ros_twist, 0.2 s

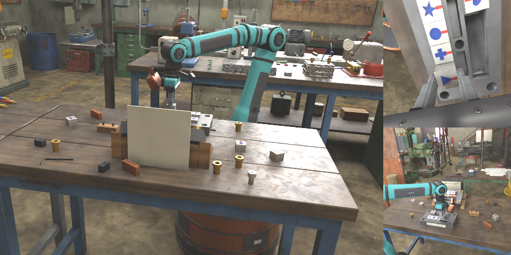R 372 -221 83, 0 0 -100, 98 21 0, 35. Base. Camera 1651 324 524, -88 -31 -36, -35 94 5

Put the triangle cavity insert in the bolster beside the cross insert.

twist: {linear: {x: 0.000, y: 0.001, z: -0.032}, angular: {x: 0.00, y: 0.00, z: 0.00}}
gripper: {position: 0.025}
cmd_vel: {linear: {x: 0.000, y: 0.000}, angular: {z: 0.00}}
